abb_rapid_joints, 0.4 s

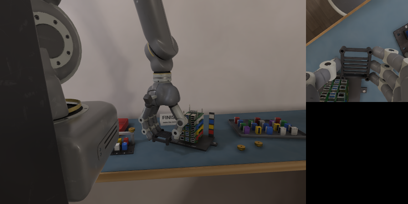R joints 30 19 -4 138 -3 27 -104, 351 -199 74, 0 0 -100, 51 86 0, 55, tips 0 -43 176, 30 38 178, 0 36 178, -30 38 178. Torso joints 759. Base. Camera -194 -197 310, 97 5 -23, 5 -100 -4
MoveAbsJ [30.5,18.6,-4.3,138.2,-3.0,27.0,-104.0], vmax, fine, tool0;
g_MoveTo 55.1;
Set_thumb [0.0,-42.6,175.9];
Set_index [30.3,37.6,178.3];
Set_middle [0.0,35.8,178.1];
Set_ring [-30.3,37.9,177.9];
Set_torso [758.7];
Set_base [0.0,0.0,0.0];

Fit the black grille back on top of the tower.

MoveAbsJ [30.4,8.8,-5.9,130.2,-11.1,48.0,-109.0], vmax, fine, tool0;
g_MoveTo 40.1;
Set_thumb [0.0,-32.5,174.1];
Set_index [30.3,31.9,177.2];
Set_middle [0.0,30.4,176.5];
Set_ring [-30.3,33.3,176.9];
Set_base [-0.1,0.0,0.0];
